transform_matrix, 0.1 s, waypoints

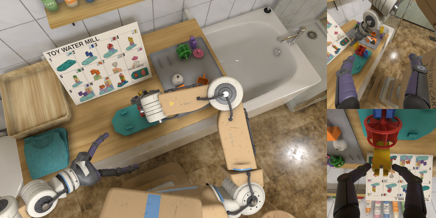R 503 -132 1025, 57 1 -82, -1 100 0, 49, tips 0 -33 145, 0 33 146. L 275 15 1214, 25 -82 -52, -89 -40 21, 126, tips 0 75 146, 0 -74 147. Base. Camera 141 -80 1880, 30 -12 -95, -37 -93 0
right matrix: -0.823 -0.007 0.568 0.503 -0.005 1.000 0.005 -0.132 -0.568 0.002 -0.823 1.025; gripper: 0.049; thumb: 0.000 -0.033 0.145; index: 0.000 0.033 0.146
left matrix: 0.378 -0.892 0.246 0.275 -0.411 -0.400 -0.819 0.015 0.829 0.209 -0.518 1.214; gripper: 0.126; thumb: 0.000 0.075 0.146; index: 0.000 -0.074 0.147
base: 0.000 0.000 0.000

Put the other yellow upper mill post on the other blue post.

right matrix: -0.819 -0.007 0.573 0.490 -0.005 1.000 0.006 -0.145 -0.573 0.002 -0.819 1.060; gripper: 0.042; thumb: 0.000 -0.029 0.146; index: 0.000 0.029 0.147
left matrix: 0.378 -0.893 0.247 0.275 -0.411 -0.400 -0.819 0.016 0.830 0.208 -0.518 1.214
base: 0.000 0.000 -0.001
